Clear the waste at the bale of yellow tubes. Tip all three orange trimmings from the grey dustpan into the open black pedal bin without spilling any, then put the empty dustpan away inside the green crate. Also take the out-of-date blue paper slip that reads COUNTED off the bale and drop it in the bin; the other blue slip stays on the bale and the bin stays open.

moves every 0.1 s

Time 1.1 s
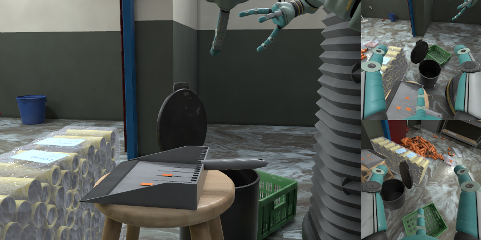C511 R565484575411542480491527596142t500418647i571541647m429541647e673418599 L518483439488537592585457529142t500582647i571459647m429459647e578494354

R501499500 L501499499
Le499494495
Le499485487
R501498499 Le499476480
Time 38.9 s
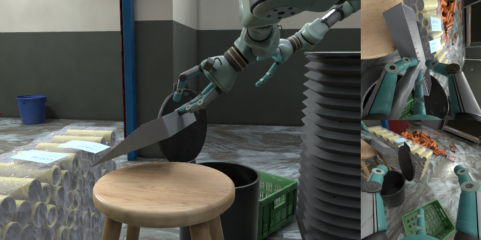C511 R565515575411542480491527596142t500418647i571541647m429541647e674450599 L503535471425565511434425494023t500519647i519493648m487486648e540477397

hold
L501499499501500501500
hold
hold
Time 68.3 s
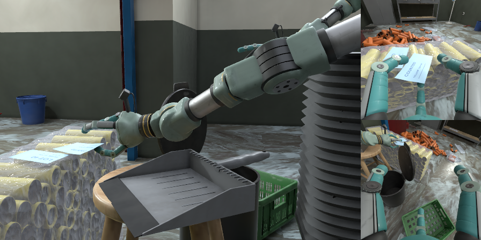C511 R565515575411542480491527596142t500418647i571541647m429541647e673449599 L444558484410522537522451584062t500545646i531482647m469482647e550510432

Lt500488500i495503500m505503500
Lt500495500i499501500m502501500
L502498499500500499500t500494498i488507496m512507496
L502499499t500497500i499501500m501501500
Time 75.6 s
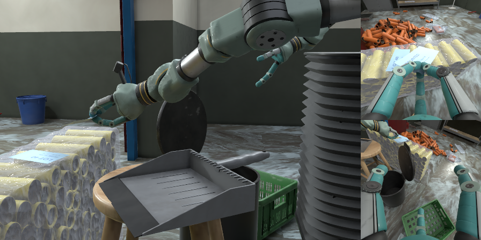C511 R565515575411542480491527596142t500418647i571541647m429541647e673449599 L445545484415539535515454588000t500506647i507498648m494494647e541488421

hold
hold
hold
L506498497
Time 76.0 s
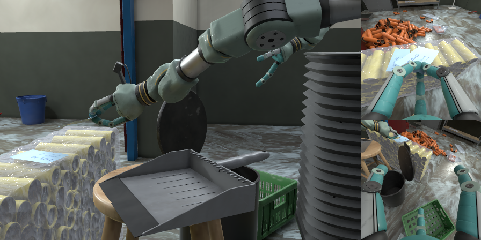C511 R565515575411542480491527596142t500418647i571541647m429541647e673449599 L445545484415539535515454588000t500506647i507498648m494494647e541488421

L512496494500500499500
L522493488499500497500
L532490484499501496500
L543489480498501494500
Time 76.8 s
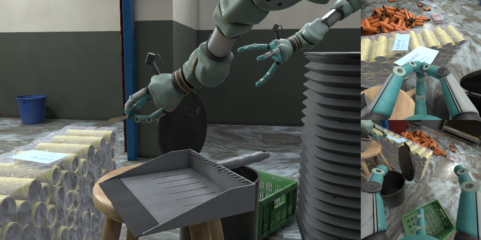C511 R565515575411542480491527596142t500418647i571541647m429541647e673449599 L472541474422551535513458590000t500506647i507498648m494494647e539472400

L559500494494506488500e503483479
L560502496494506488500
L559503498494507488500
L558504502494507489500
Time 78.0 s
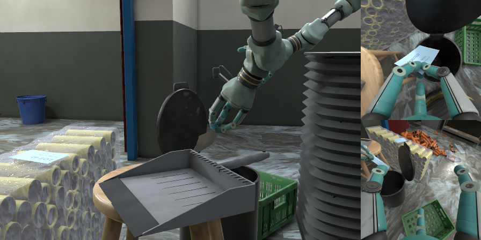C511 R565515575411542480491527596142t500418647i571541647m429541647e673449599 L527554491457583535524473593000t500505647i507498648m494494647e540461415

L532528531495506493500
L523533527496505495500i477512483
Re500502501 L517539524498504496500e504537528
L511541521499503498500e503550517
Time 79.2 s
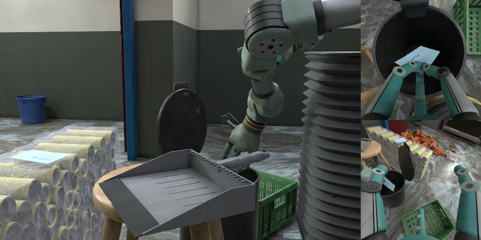C511 R565515575411542480491527596142t500418647i571541647m429541647e673449599 L537589506467588533529477593000t500505647i507498648m494494647e545492434

L501502499
hold
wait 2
Lt500482489
Lt500491493i486506489m512510490
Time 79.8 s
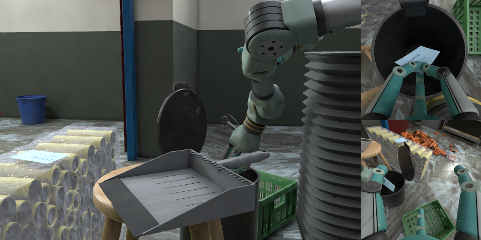C511 R565515575411542480491527596142t500418647i571541647m429541647e673449599 L538590506467588533529477593000t500506647i507498648m494494647e545493434

Lt500509498i504496496m495500497
Lt500520500i516489499m483493499
Lt500518500i518487501m481491501
Lt500516501i516489502m484491502
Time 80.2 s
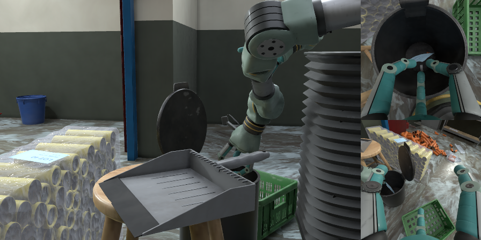C511 R565515575411542480491527596142t500418647i571541647m429541647e673449599 L538590506467588533529477593030t500523647i520488646m480489646e545493434

Lt500507500i507495501m493496501
Li502499500
hold
hold
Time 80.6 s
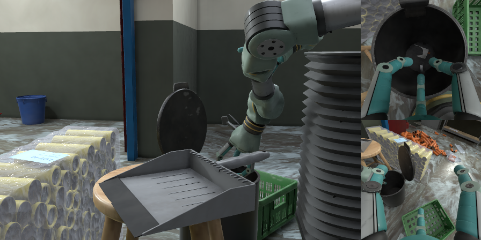C511 R565515575411542480491527596142t500418647i571541647m429541647e673449599 L538590506467588533529477593040t500528647i524486647m475486647e545493434

hold
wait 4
Rt500505500i496498500m504498500 L500492499t500505500i504498500m496497500
Rt500512500i490494500m510494500 L500484499t500513500i511493500m489493500
Ri490494500m510494500 L501471498t500521500i518489500m482489500
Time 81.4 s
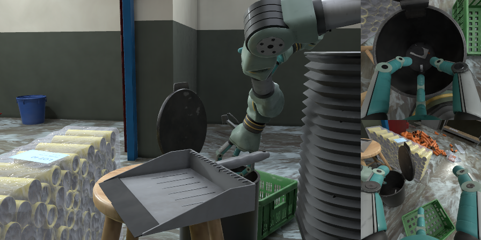C511 R565515575411542480491527596137t500423647i566538647m434538647e673449599 L537588506467588533529477593049t500533647i528484647m472484647e545491433

R500499498t500510499i491495499m509495499 L502461496t500525500i523487500m478487500
R499501494499499499500t500506500i491495500m509495500 L501450493500499500500
R497504489498497498500t500505500i490495500m510495500 L499444489500498500500
R494509479495493497500t500505500i490494500m510494500 L496444481501497501500
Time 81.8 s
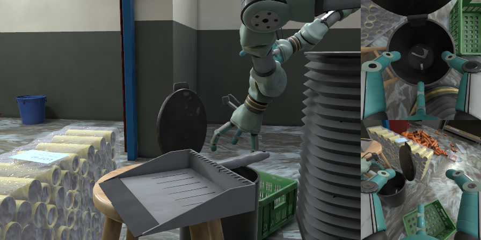C511 R565516573412542478490528595112t500434647i554532647m446532647e672450600 L538572504466588533529476593097t500557647i549472647m452472647e542477431

R491514470493490496500t500506500i490494500m510494500 L494447474501495501500e495456474
R488519459491487494500t500507500i496498500m504498500 L490452465501494501500e496461465
R486521454491486492500t500508500i496498500m504498500 L488456460501493501500
R488518457492487493500t500509500i497498500m503498500 L489464463501493502500
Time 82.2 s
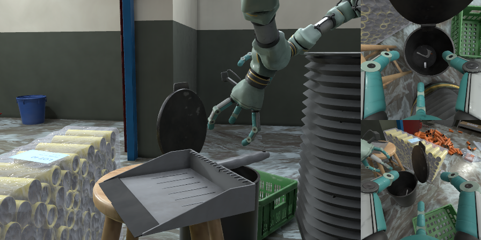C511 R561523561419545462479538590094t500442647i546527647m454527647e666461603 L534555493463587532523476594099t500558647i550471647m450471647e540462419

R490513464494489494500t500498500i499499500m501499500 L491472470501494501500
R492508470496491495500t500505500i488493499m512493499 L493478476500495501500
R493507471497492495500t500501500i499499500m501499500 L493479476500495501500
R491509464497490494500t500505500 L491474470501494501500
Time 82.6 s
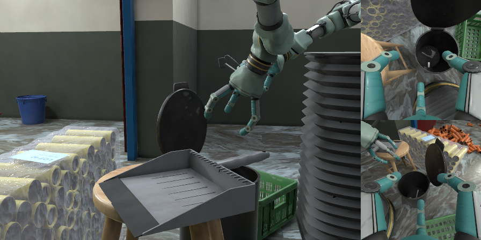C511 R558527549428548449471546584079t500447647i539523646m461523646e659471605 L531546483459586530517475595099t500558647i550471647m450471647e541454410

R488510453497487493500t500503500e476572497 L488467462501493502500
R485509444497484491500 L486462454501491502500
R485509441498483490500 L487464450501490502500
R484507440501483491500 L489469447501488501500
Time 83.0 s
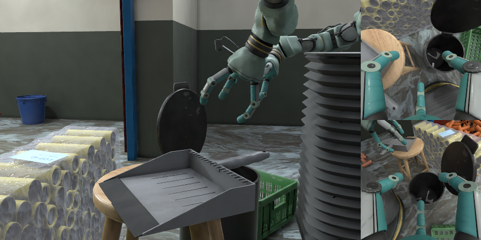C511 R553531530443552436462552576084t500450647i543525647m457525647e648497603 L526534468455585527507474596099t500558647i550471647m450471647e545444395

R484506439503483492500 L489475445501487501500e516488448
R484504438505483493500 L491480442500486501500e516499444
R483503438507483493500 L491483439500485501500e518504444
R482501439509483494500 L492485438500484501500e520509443
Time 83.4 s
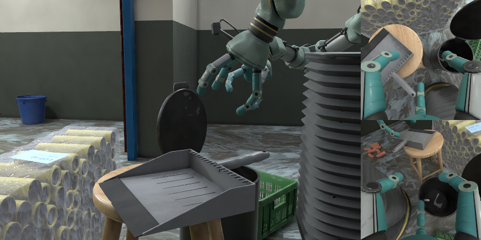C511 R548534509463559428451553569084t500450647i543525647m457525647e624512593 L523526448450584520492473596099t500558647i550471647m450471647e551441376

R482500439511484495500 L492486438500484501500e523510445
R482500439513485497500 L492487438500484501500e526517444
R482499438514486499500 L491486438500484501500e529515449
R482499438516487501500 L493486438500484501500e532511453
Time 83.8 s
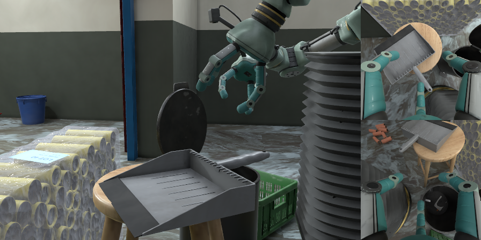C511 R542535487480571433441546566084t500450647i543525647m457525647e597513578 L519522425446584510473472592099t500558647i550471647m450471647e560446355

R484499438517488503500 L495487439500484501500e533515455
R486499439519489506500 L501489440499484501500e533517459
R489499439519491509500 L507492440499484500500
R492499440519492512500 L514495441499484500500
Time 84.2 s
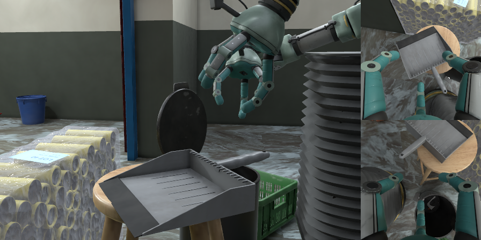C511 R536535465484583447429527565084t500450647i543525647m457525647e575506557 L519518403445583499456472586099t500558647i550471647m450471647e573451340

R495500441518494514500 L519497442500484500500e541524464
R497502444517496515500 L523499443500484499500e543527466
R498504447515497516500e480494434 L525500442500484499500
R499507452513498516500e488502438 L526500443500484499500
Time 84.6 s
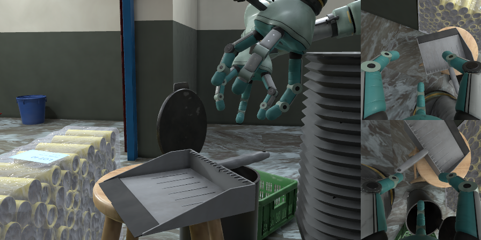C511 R534537445472589465423500563084t500450647i543525647m457525647e563499533 L526518382446584489440472575099t500558647i550471647m450471647e589460327

R501510457511498516500e494506444 L526500443499484499500
R501511464509499515500e498507453 L525500443499484499500
R501510470506499513500e500506462 L525499443499484499500
R500508478504500509500e502507472 L523500447500485499500
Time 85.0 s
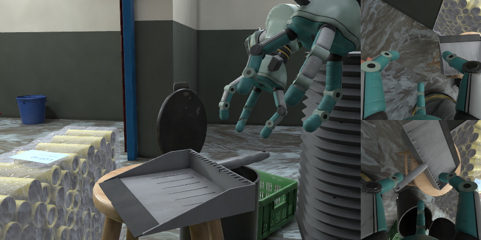C511 R533541431456586475423479561084t500450647i543525647m457525647e561502516 L535518361450584479427473562099t500558647i550471647m450471647e607472319

R500506485503500506500e502505481 L521499453500487499500
R500502493502500504500e501502489 L516499464500490499500
R501501497 L512499475499492499500
R501499500 L507499486
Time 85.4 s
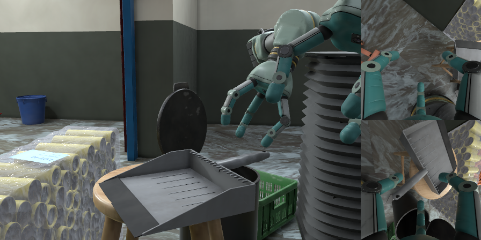C511 R533542427451584477425472560084t500450647i543525647m457525647e562502510 L541519347455585473419473552099t500558647i550471647m450471647e619481317

hold
L501498499
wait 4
R501498501
L501498502
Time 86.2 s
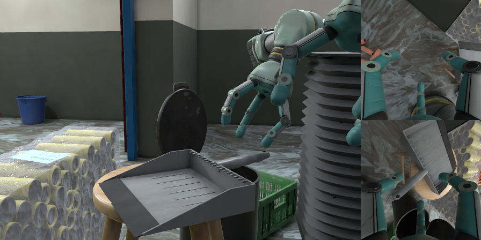C511 R533542427451584477425473560084t500450647i543525647m457525647e562502510 L542519345456585471418474550099t500558647i550471647m450471647e620482317

hold
R501498501 L501498502
hold
hold
R500501500
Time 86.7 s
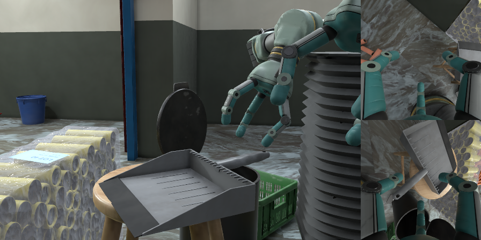C511 R533542428451584477425473560084t500450647i543525647m457525647e562502511 L542519345456585471418474550099t500558647i550471647m450471647e620481317

R499505500
R498512499
R497517499
R496520498
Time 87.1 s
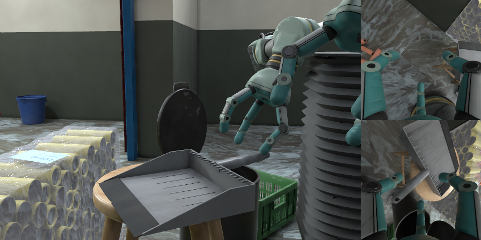C511 R532547427451584477425473560084t500450647i543525647m457525647e563505510 L542519345456585471418474550099t500558647i550471647m450471647e620481317

R496521498
R497519498
R498515499
R499509499
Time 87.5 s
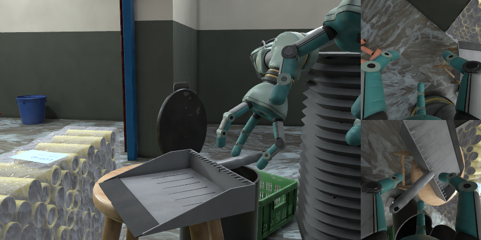C511 R531554426451584477425473560084t500450647i543525647m457525647e564510510 L542519345456585471418474550099t500558647i550471647m450471647e620481317

R500505500
R500502500
hold
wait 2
Rt500510500m509495500
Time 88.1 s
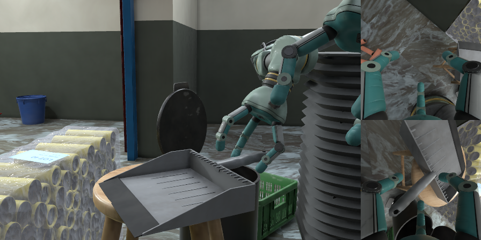C511 R531555426451584477425473560084t500450647i543525647m457525647e565511509 L542519345455585471418474550099t500558647i550471647m450471647e620481317

Rt500516502m510495502
hold
Rt500515501m509495502
Rt500517499m510494501
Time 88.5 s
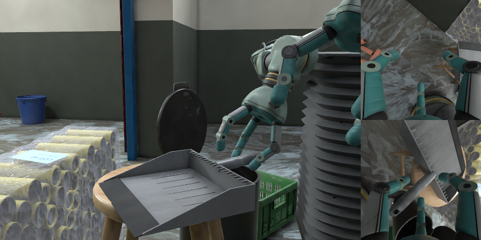C511 R531555426451584477425473560065t500466649i543525647m466520649e565511509 L542519345455585471418474550099t500558647i550471647m450471647e620481317

Rt500518498m511493500
Rm512493499
Rm512493498
Rt500505499m511494498
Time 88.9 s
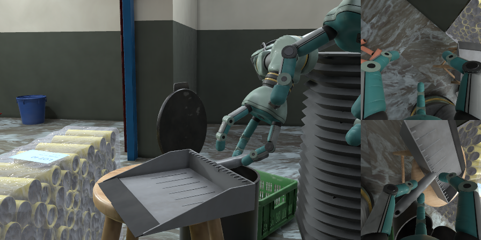C511 R531555426451584477425473560045t500483647i543525647m479512649e565511509 L542519345455585471418474550099t500558647i550471647m450471647e620481317

Rt500505499m512493497
Rt500507498m513492495
Rt500507497
Rt500508496
R501497500
R500494500t500507495
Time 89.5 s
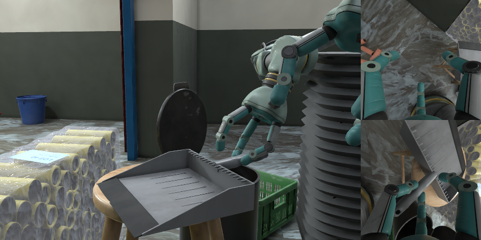C511 R531555426451584477425473560042t500485647i543525647m482513649e565511509 L542519345456585471418474550099t500558647i550471647m450471647e620481317

R500488500
R500479500
R500470500
R499461499500500499500
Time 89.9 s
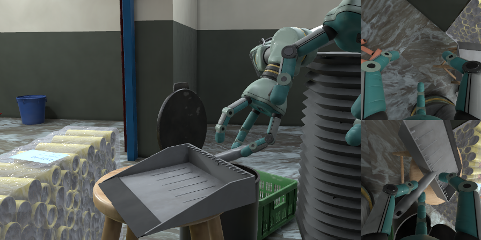C511 R530549426451584477425473560042t500485646i543525647m482513649e564507509 L542519345456585471418474550099t500558647i550471647m450471647e620481317

R498454499
R497448498501500498500
R497445499
R497445499501500498500
